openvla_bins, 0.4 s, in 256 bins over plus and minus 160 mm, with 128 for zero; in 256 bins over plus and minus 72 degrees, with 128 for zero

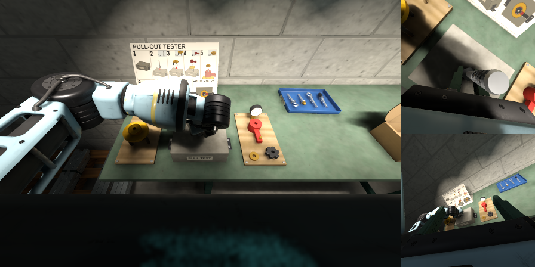R 353 40 21, -18 -63 75, 93 13 33, 110. L -4 -19 551, -20 15 97, 91 -33 24, 24. Base. Head 0 53. Camera 542, 0 -60 -80

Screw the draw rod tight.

128 128 128 128 128 128 255 128 127 127 128 154 163 0 128 128 128 128 128
